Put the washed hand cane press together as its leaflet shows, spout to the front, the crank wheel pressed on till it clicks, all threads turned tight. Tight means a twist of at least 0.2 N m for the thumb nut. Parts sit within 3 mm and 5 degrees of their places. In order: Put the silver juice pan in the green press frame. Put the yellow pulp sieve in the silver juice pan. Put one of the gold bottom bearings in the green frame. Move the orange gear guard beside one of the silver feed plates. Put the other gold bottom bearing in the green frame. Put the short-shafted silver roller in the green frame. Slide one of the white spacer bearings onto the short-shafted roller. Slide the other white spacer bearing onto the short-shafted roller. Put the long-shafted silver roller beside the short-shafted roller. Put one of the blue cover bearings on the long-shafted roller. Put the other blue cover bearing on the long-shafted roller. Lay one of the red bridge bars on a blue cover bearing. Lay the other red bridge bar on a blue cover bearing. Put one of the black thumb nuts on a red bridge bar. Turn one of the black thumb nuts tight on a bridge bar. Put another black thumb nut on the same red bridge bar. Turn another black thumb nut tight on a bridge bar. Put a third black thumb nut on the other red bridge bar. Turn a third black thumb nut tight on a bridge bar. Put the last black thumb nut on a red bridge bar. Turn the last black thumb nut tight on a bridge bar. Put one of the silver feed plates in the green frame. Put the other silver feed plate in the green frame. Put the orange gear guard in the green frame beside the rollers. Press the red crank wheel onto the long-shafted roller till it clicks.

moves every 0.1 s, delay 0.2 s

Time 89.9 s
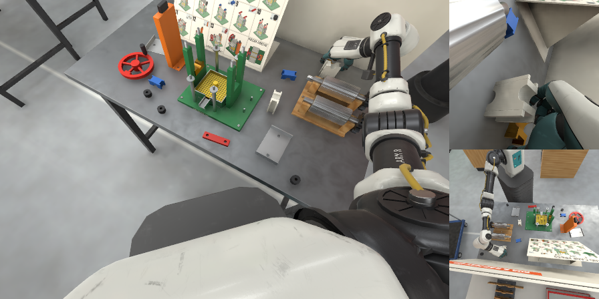C566 R609635400521591537412500548041t515508624i515585626m507543574r490540566l479539560e592589299

Rt501500500i501496500
Rt501507499i501490498m500500498r500500498l500500498
Rt501515497i502484496m500500497r500500497l500500497
Rt501511498i501489498m500500497l501500497
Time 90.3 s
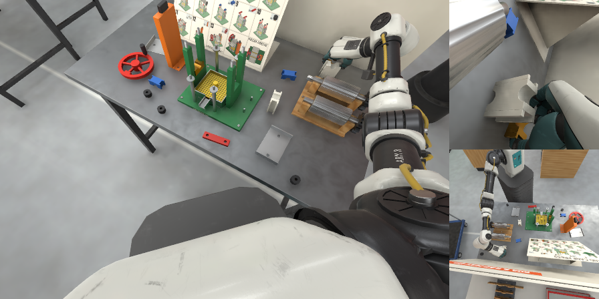C566 R609635400521591537412500548023t515520624i515574626m507543574r490540566l479539560e592589299

R499496498t501510498i501490498m500500497r500500497l501500497
R499490498m500500497r500500497
R499483498t500510498m500500497l500500498
R499477498m500500497r500500497l500500498
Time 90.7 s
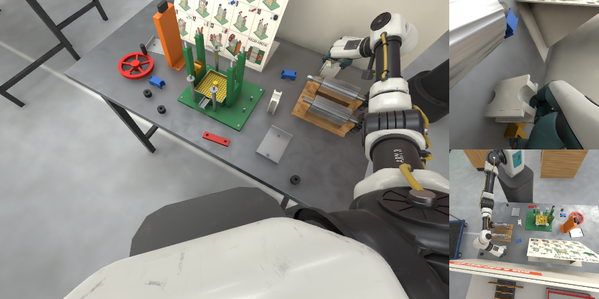C566 R609634400520591537412500548021t515522624i515571625m507544571r490540563l479539556e592589299

R499476498t500511498i501489498m500500497l500500498
R499483498t500513497i501486497m500500497r500500497l500501498
Rt500516496i502484496m500500497r499501498l500501498
Rt501518495i503482495m500500497
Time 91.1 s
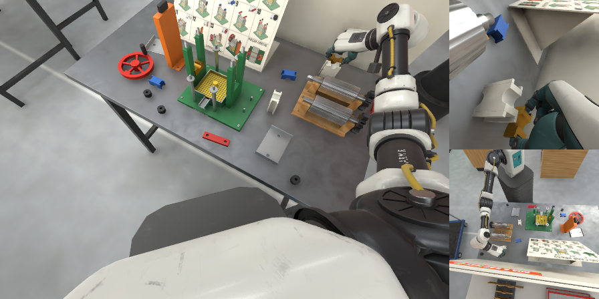C566 R609627400521591537412500548020t515522624i515571625m507544567r491540560l479539554e594588298

Rt501521495i503479494m500501498r500501499l500501499
Rt501523494i503477493r500501499
R499491498m500501499l500501499e498493502
R499482498r500501499l500501499e497484502
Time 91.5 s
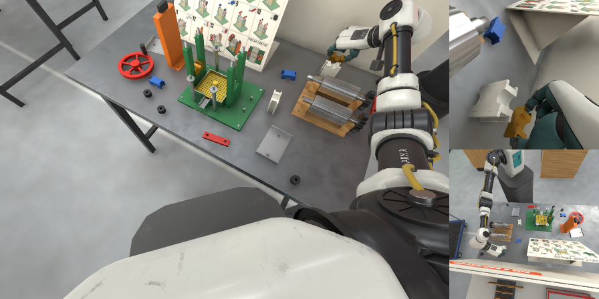C566 R609626400521591537412500548020t515522624i515571625m507544564r490541558l479540552e594587298

R499474499r500501499e496476503
R499472498e496475503
R499476498e496476503
R499479498e496477502
